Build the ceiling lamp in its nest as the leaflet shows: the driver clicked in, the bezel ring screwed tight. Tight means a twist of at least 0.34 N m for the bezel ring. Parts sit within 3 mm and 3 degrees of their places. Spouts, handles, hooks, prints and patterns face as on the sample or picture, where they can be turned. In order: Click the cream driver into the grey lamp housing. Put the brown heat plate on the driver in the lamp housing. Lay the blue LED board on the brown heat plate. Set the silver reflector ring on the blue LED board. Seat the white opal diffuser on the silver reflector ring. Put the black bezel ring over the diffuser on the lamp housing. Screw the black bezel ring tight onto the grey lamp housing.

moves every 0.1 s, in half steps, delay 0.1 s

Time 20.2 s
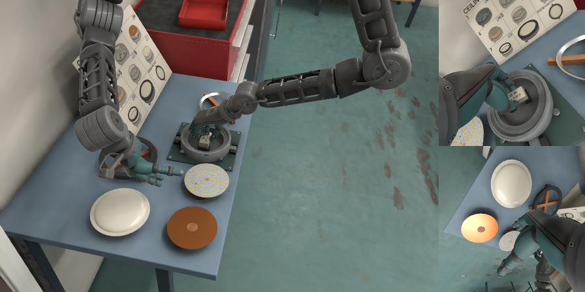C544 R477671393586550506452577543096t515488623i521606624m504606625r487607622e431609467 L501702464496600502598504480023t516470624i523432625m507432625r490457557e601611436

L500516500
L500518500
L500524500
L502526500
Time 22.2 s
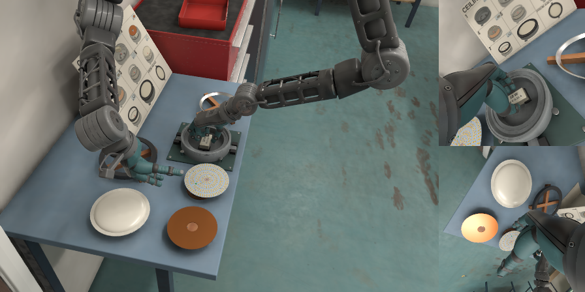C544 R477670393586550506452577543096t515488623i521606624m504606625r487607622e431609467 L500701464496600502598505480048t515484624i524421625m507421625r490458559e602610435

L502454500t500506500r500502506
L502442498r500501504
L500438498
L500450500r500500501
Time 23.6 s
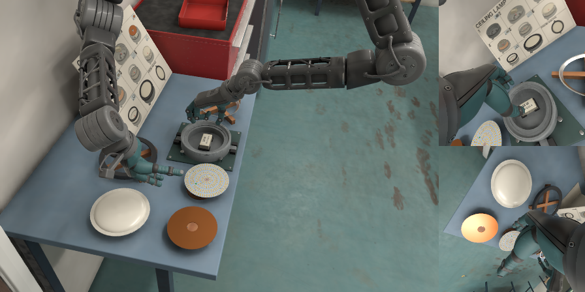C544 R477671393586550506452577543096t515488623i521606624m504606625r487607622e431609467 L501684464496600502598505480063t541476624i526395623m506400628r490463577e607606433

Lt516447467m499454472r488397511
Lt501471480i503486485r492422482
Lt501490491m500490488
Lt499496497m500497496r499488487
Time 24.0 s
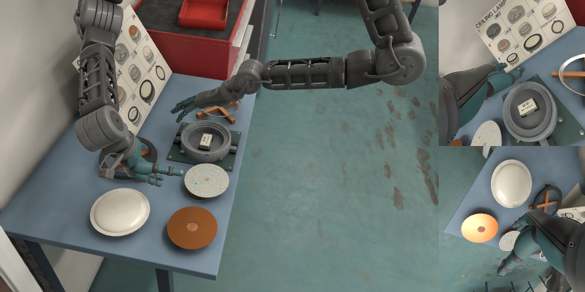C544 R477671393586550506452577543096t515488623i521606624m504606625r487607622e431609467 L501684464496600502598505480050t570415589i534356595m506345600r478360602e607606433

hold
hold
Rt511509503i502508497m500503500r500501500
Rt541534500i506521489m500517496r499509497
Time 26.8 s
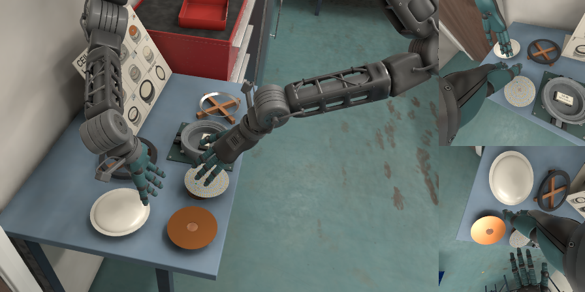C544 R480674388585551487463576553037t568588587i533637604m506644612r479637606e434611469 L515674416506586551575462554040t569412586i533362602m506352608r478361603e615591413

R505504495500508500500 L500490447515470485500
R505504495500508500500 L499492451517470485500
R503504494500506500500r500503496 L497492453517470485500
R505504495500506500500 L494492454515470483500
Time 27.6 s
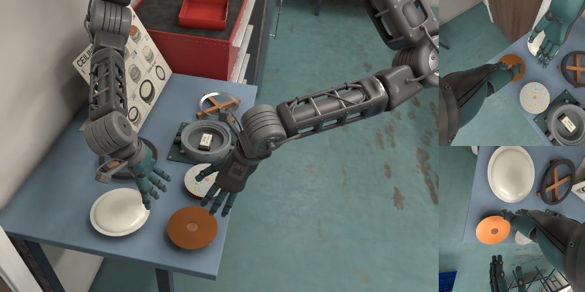C544 R482676386583551478469576557039t568588587i533638603m506645611r478637606e437612469 L513670396496570571533434567040t569412586i533362602m506352608r478361603e606597408

R505504497500508500500 L488500465514470482500
R503504496500508500500 L486502467515470483500
R503502494500506500500 L486502469515468485500
R505502495498506500500 L487504469513468484500
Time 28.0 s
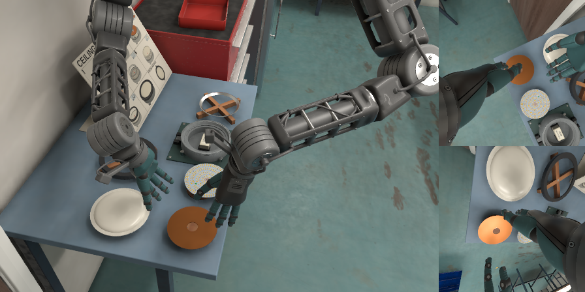C544 R483677385582551473472576558039t568588587i533638603m506645611r478637606e438612470 L510669389487563577508424564040t569412586i533362602m506352608r478361603e599601406

R505502495498506500500 L487506473514470482500
R505504497500506500500e496498499 L484506477514470482500
R505504495500506500500e491496496 L482508476513470484500
R503504494500506500500e490498498 L482510478513468484500
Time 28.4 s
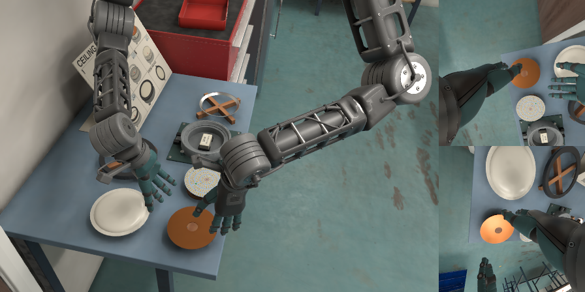C544 R484678383581550469474577559039t568588587i533638603m506645611r479637606e437612470 L507670383477557579483418555040t569412586i533362602m506352608r478361603e591604404

R503504496500506500500e494498499 L481510482513468484500
R504502499500506500500e498498500 L481512482513470484500
R505502497500506500500e502500500 L483514483514470482500
R503504496500506500500 L480514486512468482500
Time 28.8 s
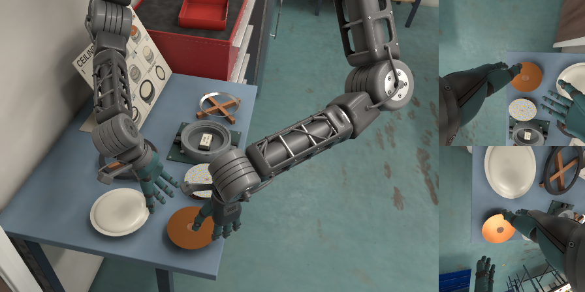C544 R484678383579550466477577560039t568588587i533638603m506645611r479637606e436612470 L503672379466553578465416541040t569412586i533362602m506352608r478361603e584606403

R503504496500506500500 L480516488511468484500
R505502497500506500500 L479516490513468484500
R505502495500506500500 L479516490513468484500
R503502496500504500500 L479516490511472486500
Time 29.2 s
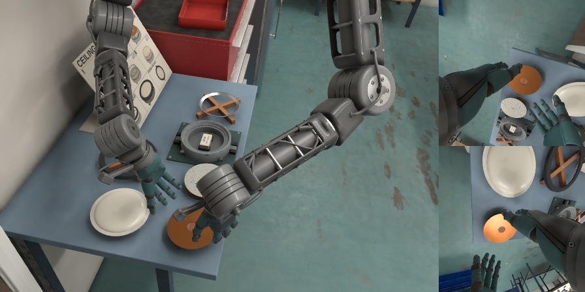C544 R485679382578551463479577561039t568588587i533638603m506645611r479637606e437612470 L498676376454550573446419522040t569412586i533362602m506352608r478361603e576609402

R503502496500504500500 L483514493508476487500
L490508498505486493500
hold
hold
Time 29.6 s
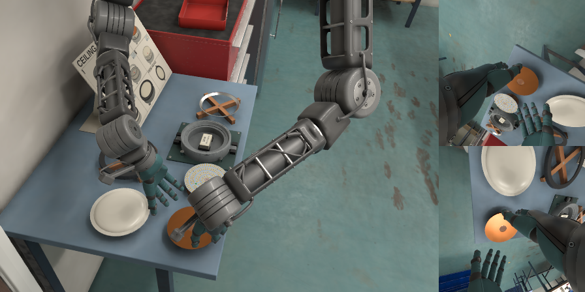C544 R486679381577551460481577562039t568588587i533638603m506645611r479637606e438612470 L494678375446550568436423506040t569412586i533362602m506352608r478361603e570610402

hold
hold
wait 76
R500520498e498496491 L498520498
R500540498e495490483 L497540495
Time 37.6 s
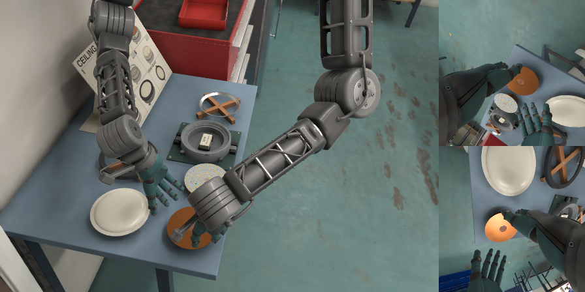C544 R486681381577551460481577561039t568588587i533638603m506645611r479637606e438612469 L494680375446550568437423507040t569412586i533362602m506352608r478361603e570610402

R503546496e501486476 L494546497
R506542491e508482471 L492544500
R512534490e514484470 L489534504
R512524488e517484473 L486522508
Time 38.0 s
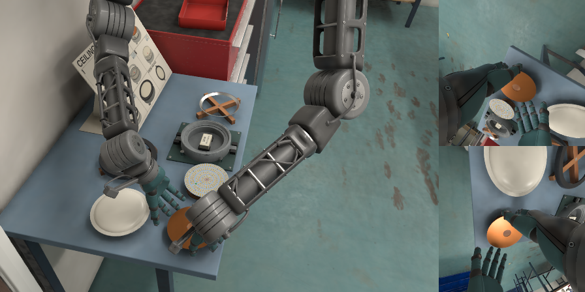C544 R487690379577551460481577561039t568588587i533638603m506645611r479637606e439609463 L492689375446550568437423506040t569412586i533362602m506352608r478361603e564611402

R514512490e515486476 L488512510
R512502492e507490483 L490504508
R505488493m500506494e493496493 L493490507
R503478496m500505494e482500501 L495478505500500500500m500502502
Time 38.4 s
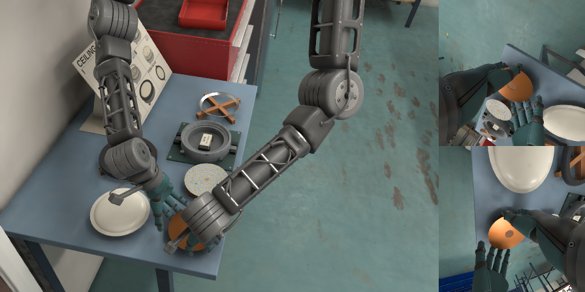C544 R489691378576551460481576562040t568588587i533638603m506648609r479637606e441607460 L491690376447550568436423507042t569412586i534362602m506350606r478361603e562611402

R502474498e477500506 L497474504i499500501m500503503
R502476502m500500498e479498504 L500476502m500503503
R502484500m500500498e487498504 L500484500
Ri500499500m500500498 Lm500503503
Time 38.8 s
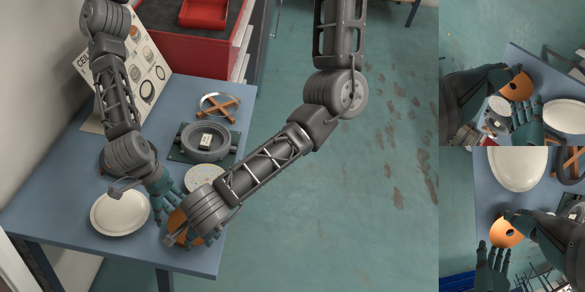C544 R489686377576551460481576562042t568588587i533639602m506650606r479637606e436606461 L491685376447551568436423507041t569412586i533361602m506351607r478361603e565611402

Rm500501497 Lm500503503
Ri500499500m500502496 Li500501502m500504504
Rm499503494
Rm499503494 L498500502
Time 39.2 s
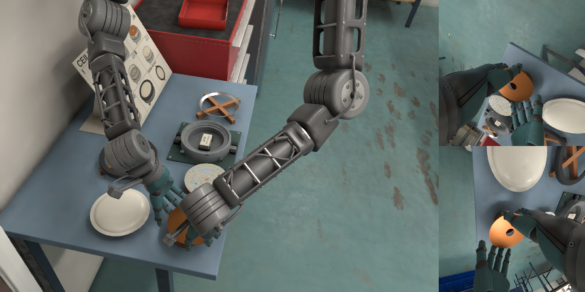C544 R489686377576551460481576562043t568588587i533638601m506652604r479637606e436606461 L491685376447551568436423507040t569412586i533362603m506352608r478361603e565611402

R500494500i500500501m500499499 L498494502
R500480500i500499502m500496504e500482502 L498480502e502480498
R500464500m501496506e502464500 L500464500e500462498
R501452496i499497504m500497505e500454500 L500452498i499501500m500502501e500454498
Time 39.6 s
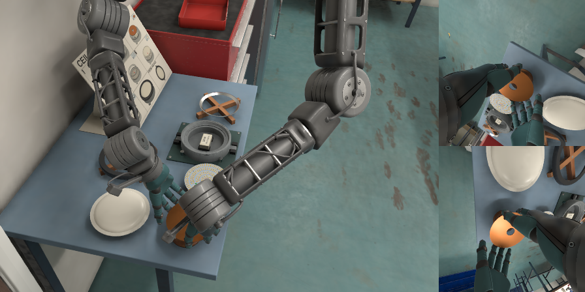C544 R489681377576551460481576562042t568588587i534640600m505650605r479637606e436602461 L490680376447551568436423507040t569412586i533362603m505353609r478361603e566607402

R502450498i499496504e496458501 L500450500m500501501e502456500
R500450500e496458501 L498452502e502458500
R500456500i499496503e500458500 L498456502e500458500
R502460498m500499501e502458498 L498460502e500458500
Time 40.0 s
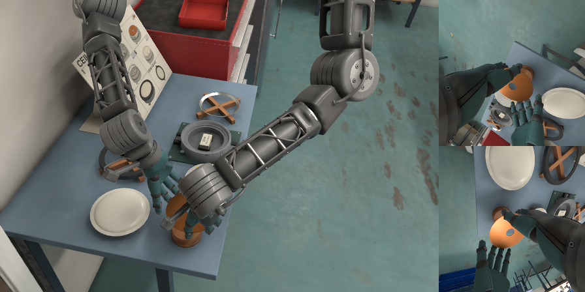C544 R488671377576551460481576562041t568588587i533638603m505649607r478637606e435593461 L490670376447551568436423507040t569412586i532363603m505351607r478361603e566598402

R502466498i499498502e504460499 L500466500e498460500
R502478498e509464498 L500478500i501500500m501503503e494466501
hold
Rm500498501
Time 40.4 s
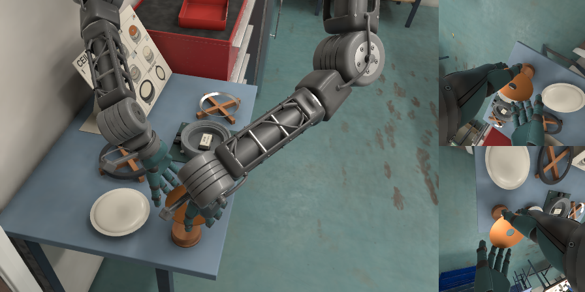C544 R489666377576551460481577562041t568588587i533638603m505649607r478637606e436586461 L491665376447551568436423507040t569412586i533362602m506351607r478361603e565591402

hold
Rm501499501
hold
hold
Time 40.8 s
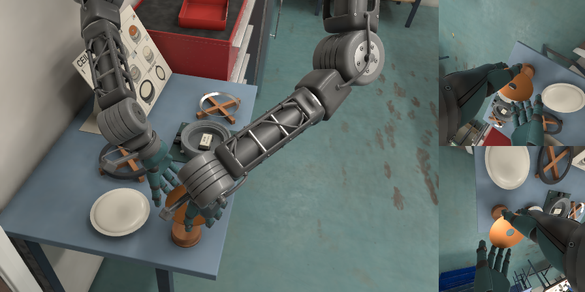C544 R489666377576551460481576562040t568588587i533638603m506648608r478637606e436586461 L491665376447551568436423507040t569412586i533362602m506351607r478361603e565591402

Rm500499501 Lm500504503
R507498505500496498500 L505500507500494500500
R521498516500486498500i499499502e497494493 L521500520500484500500
R537500531500476500500e494490489 L538502538502476500500
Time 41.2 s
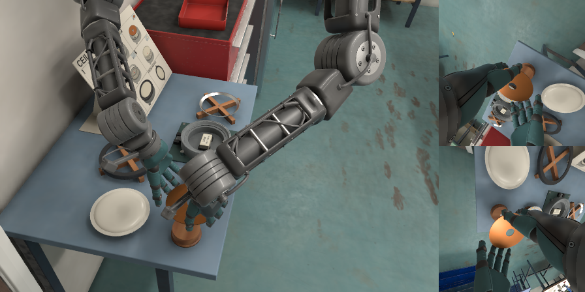C544 R490666379578551464479576561041t568588587i533639602m506648608r478637606e436586460 L492665378444551565435424504040t569412586i533362602m506353608r478361603e569592404

R546502547500468500500e493494495 L547504552502468502500
R545506565500466500500i499498502 L546504570502466502500i500499500
R537508584500468498500i499497503 L538508591502468500500m500502503
R524512598500474498500i499497502 L523510604500474500500i499500501
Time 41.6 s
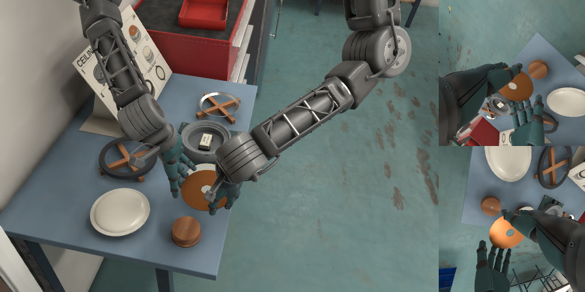C544 R499667393584551483465576554040t568588587i533638603m506647609r478637606e433587462 L502666392430551550436424489041t569412586i534360601m506352607r478361603e587593418

R509514605498482498500m500501499 L506514609500482502500i499502502
R502514610498488498500i499498500 L496514609502488502500i499502501
R497514611500492498500 L487514612502492502500i499503502
R496516609500492498500i500498500e455512569 L487516612502492502500i500501500
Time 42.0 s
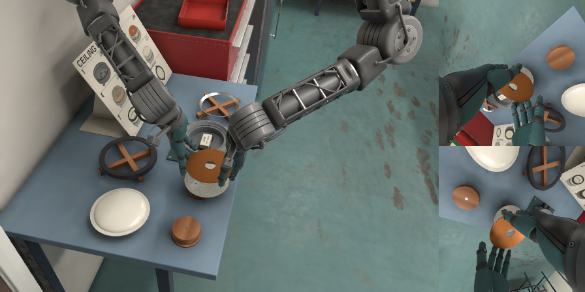C544 R500670416585551492459576550041t568588587i532638602m506649607r478637606e423592477 L502669415425551543438424483040t569412586i533362603m505353609r478361603e596593433

R496516609500492498500i500498500e455506565 L489518612500490502500i500500499
R496516609500492498500m500498502 L489516612500490502500i500499497
R495516611500490498500i500498502m500497503 L491516612502492502500i500499497m500501500
R496514609500490498500 L492516608502492500500i500498495e507494558
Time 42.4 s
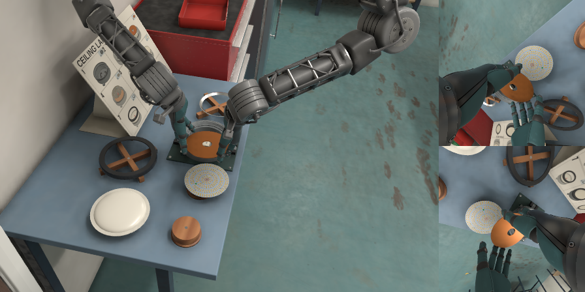C544 R498674440586551497456576548041t568588587i532637601m506650606r478637606e415593491 L501673439422551538439423478039t569412586i533363604m506354610r478361603e599593447

R495514603500492498500m500496504 L491516604500492500500i500497494m500500499e504494556
R496520587500494498500i500498503 L492520588500494502500i500497494
R498526555500496498500i501499502 L494528556i500499500m500500501
R501524525i501500501 L498526522500498500500i500501503
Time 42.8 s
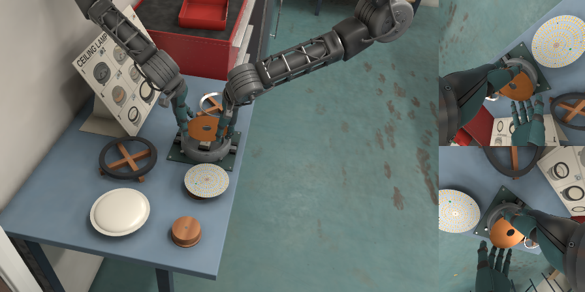C544 R498678458586551502454576546040t568588587i533637603m506648608r478637606e411593502 L499677457421550534441423476042t569412586i533359598m506351606r478361603e599592457

R501514506 L499514506i500503504
Ri500500501 Lm500504504
hold
Ri499499501m499499502 Lm500504504
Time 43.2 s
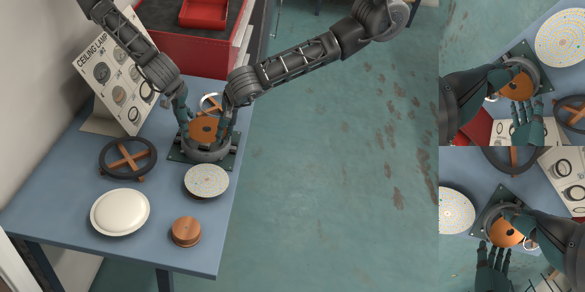C544 R497680459586551502454576545041t568588587i534639602m506648608r478637606e411593502 L499679458421551534440424476041t569412586i533362602m506351607r478361603e599592457

Li500500501
Lm500504504
Rm500498502
Ri499499501m500498501 Lm500505504
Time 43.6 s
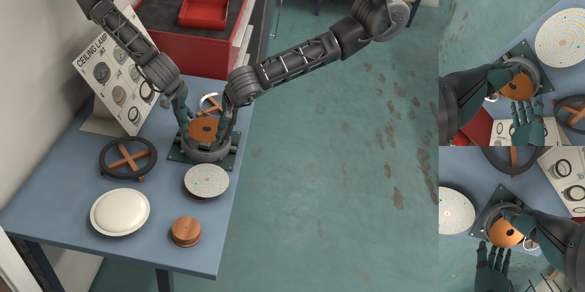C544 R497680459586551502454576546041t568588587i533638603m505649607r478637606e411593502 L499679458421551534440424476041t569412586i533361602m506351607r478361603e599592457

hold
Rm500499500 Li500501501
Rm501500499 L496498499
Rm501500499 Li499502501
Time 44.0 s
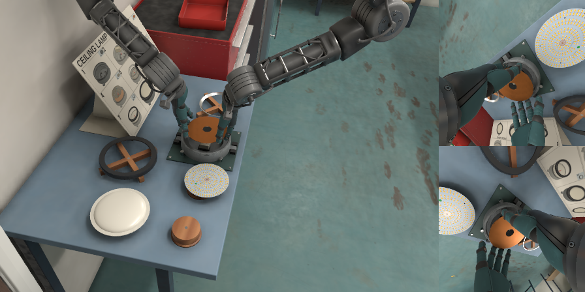C544 R497680459586551502454576546040t568588587i533638603m505648608r478637606e411593502 L500679458421551534440424476041t569412586i534361602m506352608r478361603e599592457

Ri500499500m501500498 Lm499503503
Rm500501497
Rm500502495
Rm500503494
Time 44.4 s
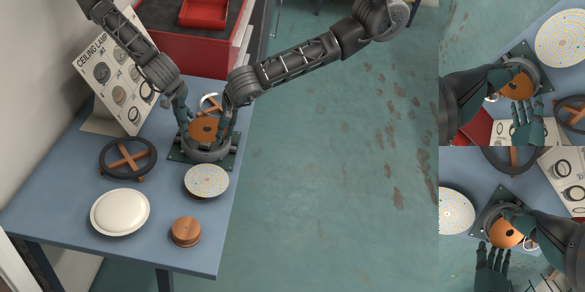C544 R497680459586551502454576545041t568588587i533637602m506650606r478637606e411593502 L499679458421551534440424476040t569412586i533363603m505352608r478361603e598592457

R500502500498500498500i500500501m500500496 L504500499504500513500i500499500
R496506501m500499501 L514498501505500525500m501503503
R498508502501500496500m500498504 L522500500506500532500
R495508503501500496500m500498504 L525500499506500534500m501502502
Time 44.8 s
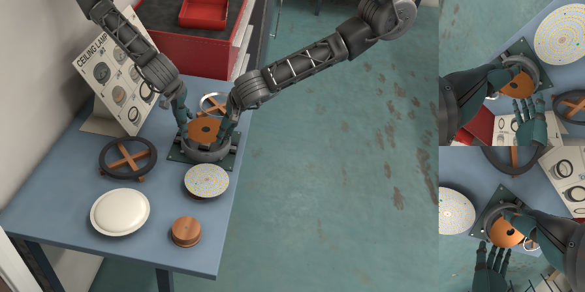C544 R497681459587550502455577545042t568588587i533639601m506650605r478637606e411593503 L502678458414537536452416473040t569412586i533362603m505353609r478361603e603589455

R493508503499500496500i500498502 L521500496505498529500
R493506503i500498502 L519502497504498523500m501501501
R489504502i500498502m500500501 L511502498503500515500
R489502502 Lm500499500
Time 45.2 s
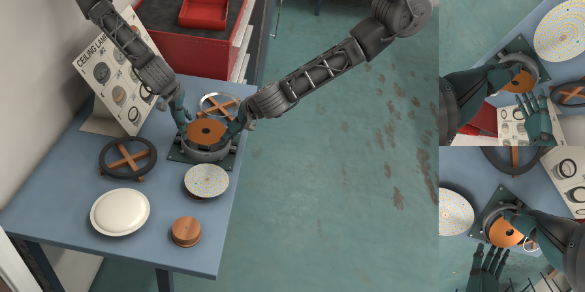C544 R495682460588548502456578545040t568588587i533637603m506648607r478637606e411593504 L505678457409521536468410470039t569412586i533362603m506354610r478361603e608587452

R494500501 Lm500499499
Ri499500500
Ri500501499 Lm500500499
Lm500498497
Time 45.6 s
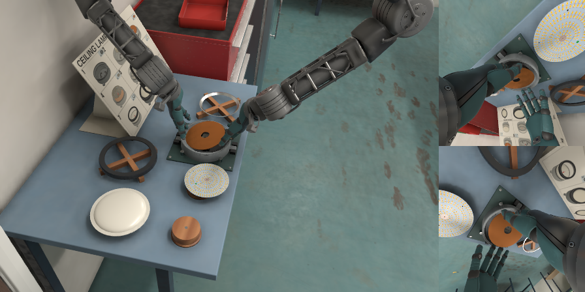C544 R495682460588548502456578545040t568588587i533637604m506648608r478637606e410593504 L505678457409521536468410470039t569412586i533362603m506355611r478361603e608587452

Ri500501499 Lm500497495
Lm500496494
R498500502 Lm500496493
R494500501 L498500500m500496493
